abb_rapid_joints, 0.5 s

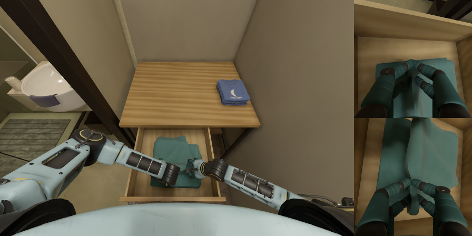R joints -1 42 -57 111 21 -47 49, 296 -75 107, 24 40 -88, 95 10 31, 0, tips 19 -11 129, 19 4 127, -19 10 128, -19 -6 127. L joints 53 15 -120 98 -149 94 106, 300 121 108, 32 43 -85, 95 -9 31, 0, tips 18 3 130, 19 -5 133, -19 -8 128, -19 9 129. Torso joints 780. Base. Head 0 55. Camera 125 -1 827, 57 0 -82, 0 -100 0
T_ROB_R: MoveAbsJ [-0.7,42.1,-57.1,111.4,21.4,-46.8,49.4], vmax, fine, tool0;
T_ROB_R: g_MoveTo 0.0;
T_ROB_R: Set_thumb [19.2,-10.7,129.1];
T_ROB_R: Set_index [18.6,4.2,126.9];
T_ROB_R: Set_middle [-18.6,9.8,128.3];
T_ROB_R: Set_ring [-18.6,-6.3,127.2];
T_ROB_L: MoveAbsJ [52.6,15.4,-120.0,97.8,-148.6,93.5,105.9], vmax, fine, tool0;
T_ROB_L: g_MoveTo 0.0;
T_ROB_L: Set_thumb [18.4,3.0,130.0];
T_ROB_L: Set_index [18.6,-5.4,132.7];
T_ROB_L: Set_middle [-18.6,-8.1,128.0];
T_ROB_L: Set_ring [-18.6,9.3,128.6];
Set_torso [780.4];
Set_base [0.0,0.0,0.0];
Set_head [0.0,55.0];

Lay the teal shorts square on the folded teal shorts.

T_ROB_R: MoveAbsJ [-2.3,41.0,-57.6,110.7,18.4,-46.5,50.4], vmax, fine, tool0;
T_ROB_R: Set_thumb [18.7,16.6,111.8];
T_ROB_R: Set_index [18.6,-29.5,98.6];
T_ROB_R: Set_middle [-18.6,-27.6,98.6];
T_ROB_R: Set_ring [-18.6,28.0,99.3];
T_ROB_L: MoveAbsJ [51.5,15.9,-121.1,98.3,-149.9,93.2,107.3], vmax, fine, tool0;
T_ROB_L: Set_thumb [18.2,-26.8,107.2];
T_ROB_L: Set_index [18.6,41.2,87.8];
T_ROB_L: Set_middle [-18.6,28.0,99.3];
T_ROB_L: Set_ring [-18.6,-28.3,98.0];
Set_base [-0.1,0.1,0.0];
